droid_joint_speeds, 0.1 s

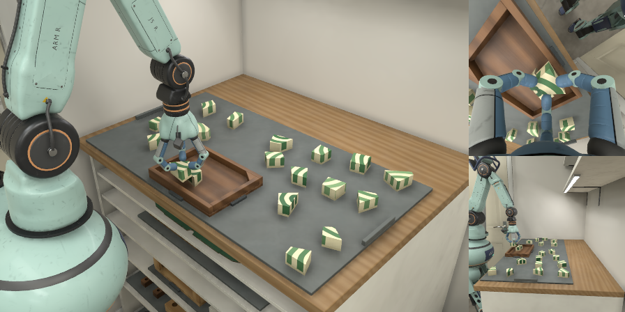R joints 2 11 141 1 23 -115, 303 -11 961, 1 0 -100, -38 93 0, 32, tips 0 -25 133, 21 12 133, -21 11 133. Torso joints 313. Base. Camera -277 -825 1592, 58 63 -52, 72 -69 -3

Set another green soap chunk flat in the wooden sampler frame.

[0.00, 0.00, 0.00, 0.00, 0.00, 0.00, 0.88, 0.000, 0.000, 0.000, 0.000, 0.000, 0.000, 0.000, 0.000, 0.000, 0.000, 0.000, 0.000, 0.00]
